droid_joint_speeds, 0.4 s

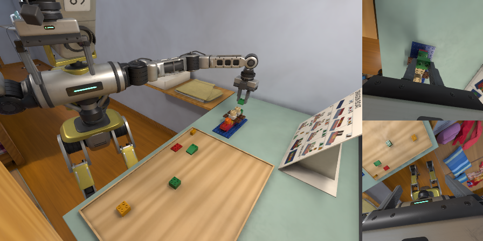R joints 158 20 -106 95 -27 97 -110, 271 -45 409, 0 0 -100, 0 -100 0, 110. L joints 86 93 -79 56 86 -96 -112, 268 710 124, 0 0 -100, 97 26 0, 30. Torso joints 306. Base. Camera 793 -50 563, -69 47 -56, 56 83 1

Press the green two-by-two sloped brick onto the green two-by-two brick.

[0.00, 0.00, 0.00, 0.00, 0.00, 0.00, 0.00, 0.00, -0.05, 0.01, -0.06, 0.01, 0.07, 0.08, -0.02, 1.00, 0.000, 0.000, 0.000, 0.000]
